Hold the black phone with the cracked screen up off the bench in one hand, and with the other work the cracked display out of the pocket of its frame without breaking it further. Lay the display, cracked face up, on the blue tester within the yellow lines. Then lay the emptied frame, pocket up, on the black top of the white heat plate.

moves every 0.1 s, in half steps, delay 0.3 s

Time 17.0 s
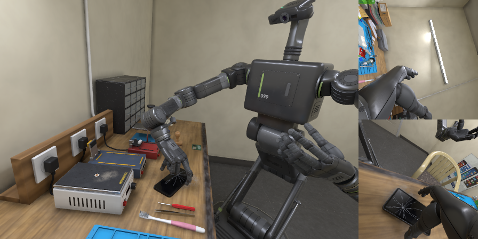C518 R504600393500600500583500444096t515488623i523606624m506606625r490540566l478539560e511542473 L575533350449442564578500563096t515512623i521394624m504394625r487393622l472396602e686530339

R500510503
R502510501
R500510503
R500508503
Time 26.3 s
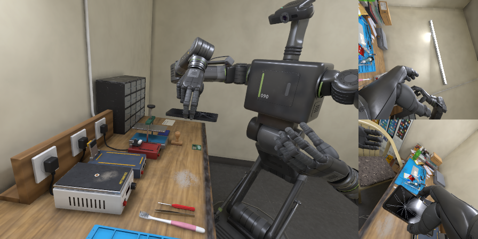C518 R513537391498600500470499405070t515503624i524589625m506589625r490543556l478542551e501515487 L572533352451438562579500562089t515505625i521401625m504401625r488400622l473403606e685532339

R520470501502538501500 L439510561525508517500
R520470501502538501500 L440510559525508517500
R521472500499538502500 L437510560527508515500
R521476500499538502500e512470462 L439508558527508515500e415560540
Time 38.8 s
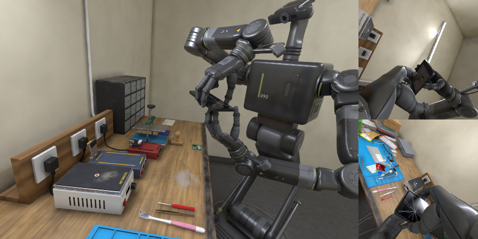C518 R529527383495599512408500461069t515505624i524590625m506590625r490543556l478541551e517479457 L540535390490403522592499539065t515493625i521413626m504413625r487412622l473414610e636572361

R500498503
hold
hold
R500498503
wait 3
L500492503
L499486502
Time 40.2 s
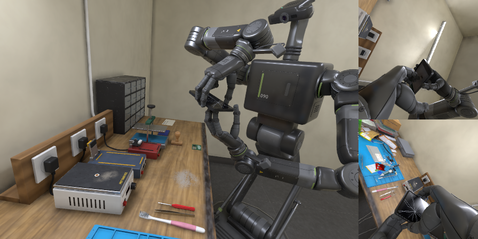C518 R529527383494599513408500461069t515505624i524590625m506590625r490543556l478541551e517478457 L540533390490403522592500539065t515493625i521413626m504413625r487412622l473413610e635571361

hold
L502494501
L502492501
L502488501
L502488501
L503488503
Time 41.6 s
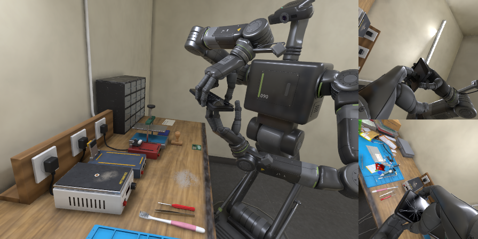C518 R529527383494599513408500461069t515505624i524590625m506590625r490543556l478541551e517478457 L540530390490403522592499538066t515493625i521412625m504413625r487412622l473413610e636571360

L503492503
hold
hold
hold
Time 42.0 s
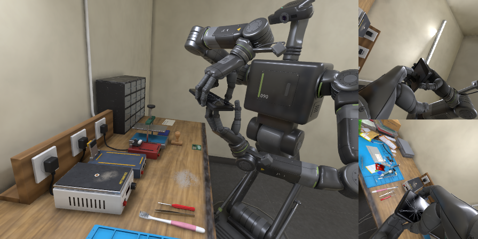C518 R528526383494599513408500461069t515505624i524590625m506590625r490543556l478541551e518478457 L540529390490403522592499538065t515493625i521413625m504413625r487412622l473413610e636571360

L502494501m500499500
L503496500
L504496495
L504496493
L504498493m501500500
L505500494
L503504497
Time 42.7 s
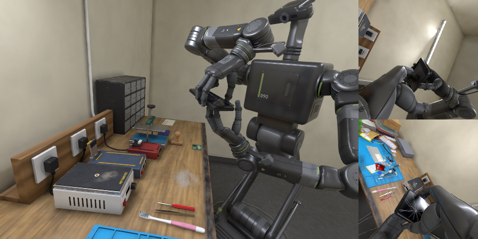C518 R529526383494599513408500461069t515505624i524590625m506590625r490543556l478541551e518478457 L540529389490403522592499538066t515494625i520413625m504412625r487412622l473413610e636571360

L502508501i502500500
L500512503
L499512504
L496508510
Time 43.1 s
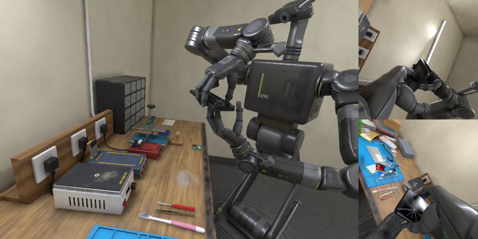C518 R529527383495599513408500461069t516505624i524590625m506589625r490543556l478541551e518478457 L541530388491403522592500538066t515494625i520412625m504412625r487412622l473413610e637570359

L495502514
L495498514
L498494511i499500500
L499490507m499500500
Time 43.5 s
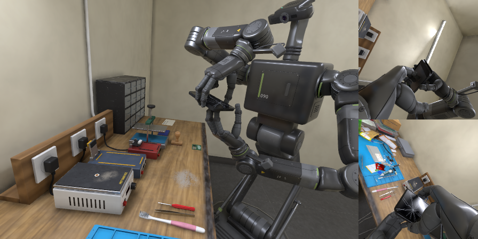C518 R529527383494599513408500461069t515505624i524590625m506590626r490543556l478541551e517478457 L540532389491403522592500538066t515494625i522413625m505412625r487412622l473413610e636571360

L500486503
L503484500
L503482500
L504486498
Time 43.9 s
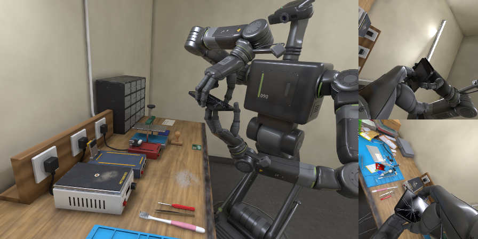C518 R528527383494599513408500461069t514505624i524590625m506590626r490543556l478541551e517478457 L540531391491403522592500539066t515494625i521413625m504412625r487412622l473413610e635571361

L504492495
Rt504536494 L504494493
L505496491
L505498491m501501501
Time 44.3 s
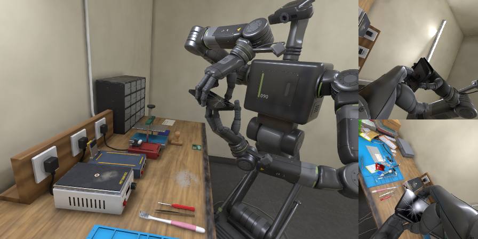C518 R529527383494599513408500461069t514505624i524589625m506590626r490543556l478541551e517478457 L540529390490403522592499538066t515494625i521412625m503412625r487412622l473413610e636571361

L505500494
L503502497
L503506500
Rt499537494i499480499 L500510503m501500500
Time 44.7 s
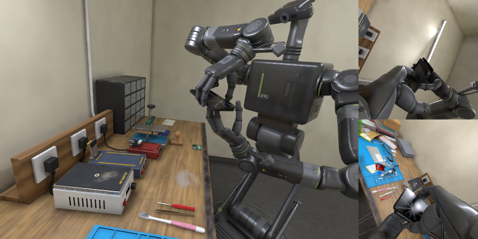C518 R529527383494599513408500461069t517505624i524590625m506589626r490543556l478541551e518478457 L541530389490403522592499538066t515494625i520413625m503413625r487412622l473413610e636571360

L499512504i501501500m501500500
L496508510
L495502514
L495496514m499499500
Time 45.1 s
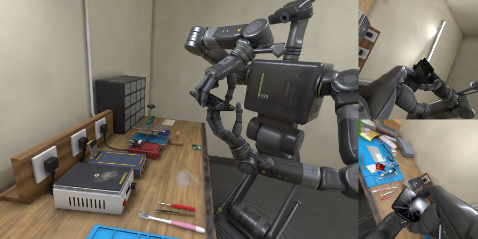C518 R529527383494599513408500461069t516505624i524589625m506589626r490543556l478541551e517478457 L541531388491403522592500538066t515494625i521413625m504413626r487412622l473413610e637571360

L498492511
L500488506i500499500
L502486501
Rt503537494 L503484500
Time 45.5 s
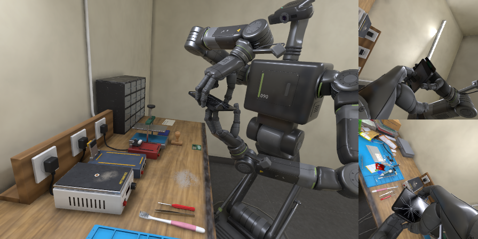C518 R529527383494599513408500461069t514505624i524589625m506590626r490543556l478541551e517478457 L540532390491403522592500539066t515494625i521413625m504413626r487412622l473413610e635572361

L503484500
L504486498
L504490495
L504494493
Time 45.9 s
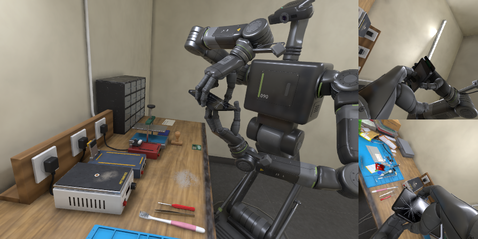C518 R528527383494599513408500461069t514505624i524589625m506590626r490543556l478541551e517478457 L540530390490403522592500539066t515494625i521413625m504412626r487412622l473413610e635572361

L505496491
L505498491
L505498494i501500500m501500499
L503502497
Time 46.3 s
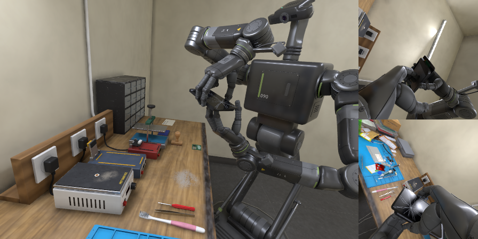C518 R529526383494599513408500461069t515505624i524589625m506590626r490543556l478541551e518478457 L540529389490403522592499538066t515494625i521412625m503412625r487412622l473413610e636571360

L502506501m502501500
L500512503i501501500
L499512504
L498508509m499500500
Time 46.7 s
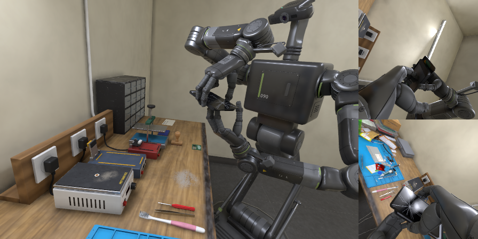C518 R529527383494599513408500461069t516505624i524590625m506589626r490543556l478541551e518478457 L541530388491403522592500538066t515494625i520412625m504412625r487412622l473413610e637571360

L495502514
L495496514
L498492511
L500488506
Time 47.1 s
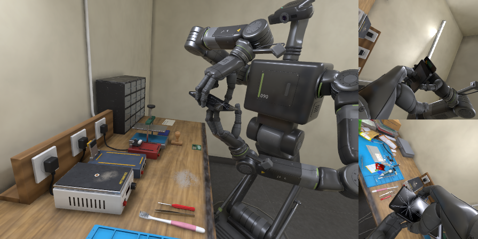C518 R529527383494599513408500461069t515505624i524589625m506590626r490543556l478541551e517478457 L540532389491403522592500539065t515494625i521413625m504413625r487412622l473413610e636571361

L502486501
L501484498
L503484500i500499500e497492492
Rt504537494 L504486498
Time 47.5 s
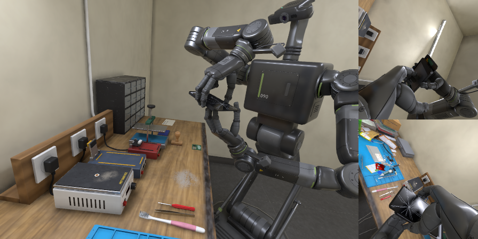C518 R528527383494599513408500461069t515505624i524589625m506590626r490543556l478541551e517478457 L540531391491403522592500538065t515494625i521413625m504413625r487412622l473413610e635572362

L504490495
L504492493
L504494493
L505498494i501500501
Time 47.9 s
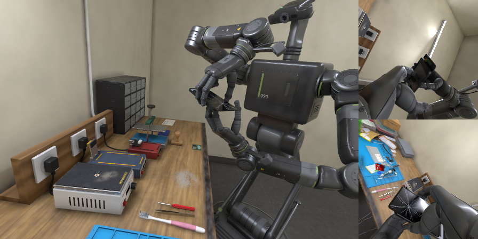C518 R528526383494599513408500461069t515505624i524589625m506590626r490543556l478541551e518478457 L540529390490403522592499538066t515494625i520413625m504413625r487412622l473413610e636571360

L505500494m501499501
Rt500537494 L503504497
L500508500
L499510504
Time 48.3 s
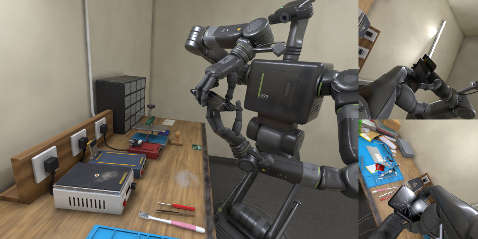C518 R529526383494599513408500461069t518505624i524590625m506589626r490543556l478541551e518478457 L541529389490403522592500538066t515494625i520412626m503413625r487412622l473413610e636570360

L499512507
Rt499537494 L498508511
L497502513i501500499
L497496513i500500499
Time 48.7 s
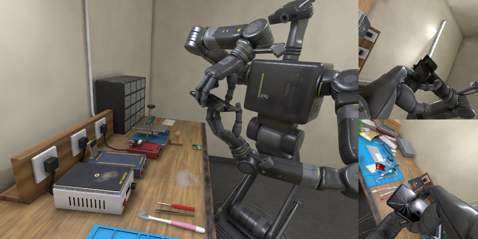C518 R529527383494599513408500461069t517505624i524589625m506589626r490543556l478541551e517478457 L541531388491403522592500538066t515494625i521413626m504412626r487412622l473413610e636571360

L496492510
L499488507
L500486503
L503484500
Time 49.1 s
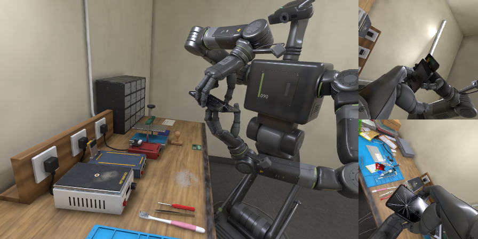C518 R529527383494599513408500461069t515505624i524589625m506589626r490543556l478541551e517478457 L540532390491403522592500539066t515494625i522413625m504412626r487412622l473412610e635571361

L503484500
L504486498
L504490495i500501501
L504494493
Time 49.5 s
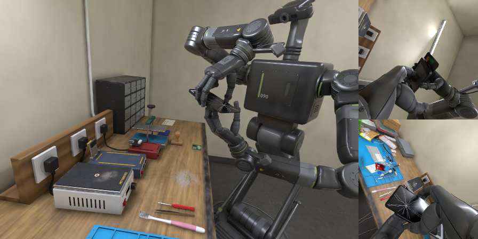C518 R528527383494599513408500461069t514505624i524589625m506590626r490543556l478541551e517478457 L540530390490403522592500539066t515494625i521412625m504412626r487412622l473412610e635571361

Rt504537494 L505496491
L505496491i501500500m500500499
L505498494
L503502497
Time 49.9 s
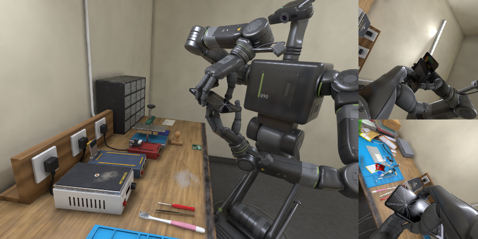C518 R529526383494599513408500461069t515505624i524589625m506589626r490543556l478541551e518478457 L540529389490403522592499538066t515494625i520413626m504413626r487412622l473412610e636571360

L503506500i502500500
L502506501m501500501
hold
Rt499537494
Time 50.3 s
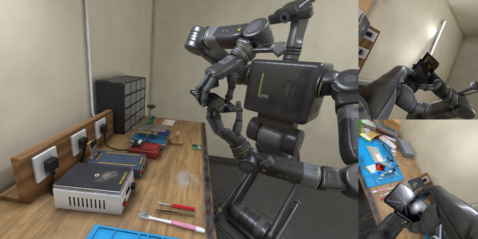C518 R529527383494599513408500461069t517505624i524589625m506589626r490543556l478541551e518478457 L541530388491403522592500538066t515494625i520413626m504413625r487412622l473412610e637571360

hold
hold
L500504503
L499508504
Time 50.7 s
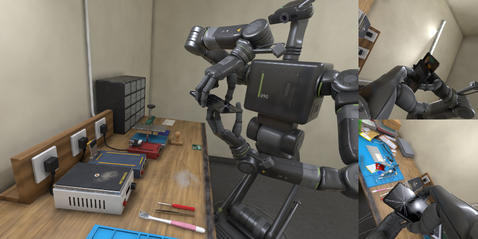C518 R529527383494599513408500461069t517505624i524589625m506589626r490543556l478541551e517478457 L541531388491403522592500538066t515494625i521413626m504412626r487412622l473412610e637571360

L499508504
hold
Li499500500
hold
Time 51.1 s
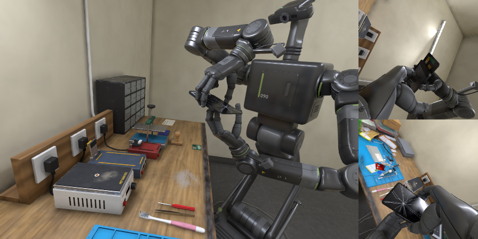C518 R529527383494599513408500461069t514505624i524589625m506589626r490543556l478541551e517478457 L540532389491403522592500538066t515494625i522413626m504412626r487412622l473412610e636571360

hold
R500496500498496499500 L499504502500496500500t500507500i500493500m500493500r500493500l499492497
R496494499498492499500 L493510502498490499500t500512500i500488500m500488500r500488500l500492497
R493494496498488499500t503537494 L487512502500486500500l500492497
R490494494497484500500 L479510503502484501500l499493497
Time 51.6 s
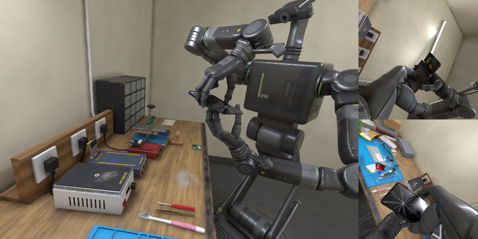C518 R529527383494599513408500461069t514505624i524589625m506589626r490543556l478541551e517478457 L540532389491403522592500539066t515494625i521413626m504412626r487412622l473412609e636571361

R488494492496482499500 L467506501506482502500
R488492492497480497500 L457502500509480505500
R488492492495478496500 L450498499512478508500
R487494491495476496500 L444498497513476509500
